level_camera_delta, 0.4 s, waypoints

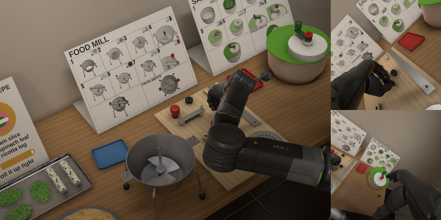R 458 907 1306, 0 100 0, -41 0 91, 96, tips 15 -12 123, 21 106 124, 4 106 125, -13 107 122, -28 104 102. L 123 1272 1303, 0 100 0, 42 0 -91, 10, tips 16 -34 125, 21 -61 126, 4 -58 126, -13 -53 121, -28 -54 109. Base. Camera 1350, -4 70 72, 100 6 0

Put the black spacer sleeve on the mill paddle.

R500500499500500500500 L500488500500500500490t500490497i499505499m500506498r500500500l500499500 B500500500
